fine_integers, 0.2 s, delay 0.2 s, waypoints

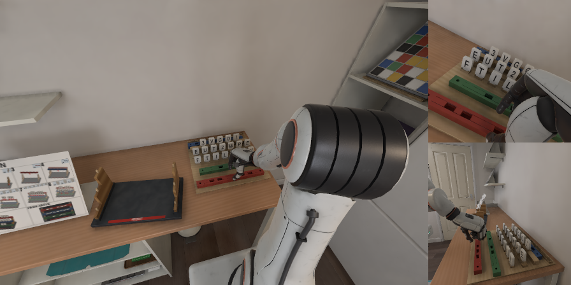R 527 -83 70, 4 21 -98, 100 0 5, 24, tips 21 34 177, 22 99 178, 9 61 106, -14 57 94, -30 55 85. Base. Camera 22 136 753, 73 -18 -66, -23 -97 0
52719,-8339,7043,-21214,-21358,-2760,2436,2087,3430,17656,2174,9859,17798,914,6133,10552,-1430,5702,9381,-3028,5513,8459,0,0,0

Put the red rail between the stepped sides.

52808,-8213,3107,-21064,-21485,-2748,2343,2102,3438,17658,2132,9753,17786,899,6159,10500,-1437,5701,9368,-3027,5549,8430,70,9,-9
